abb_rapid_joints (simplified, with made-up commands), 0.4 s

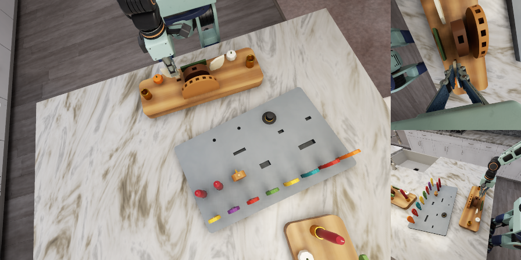R joints 0 12 -7 131 3 37 -103, 371 -36 105, -1 0 -100, 100 8 -1, 7. Torso joints 438. Camera 811 76 700, -33 -11 -94, 16 97 -17
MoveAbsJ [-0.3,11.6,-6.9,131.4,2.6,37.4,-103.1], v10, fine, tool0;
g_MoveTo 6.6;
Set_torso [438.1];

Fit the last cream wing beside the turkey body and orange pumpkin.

MoveAbsJ [-0.2,12.2,-6.8,131.7,2.7,36.4,-103.2], v10, fine, tool0;
g_MoveTo 0.0;
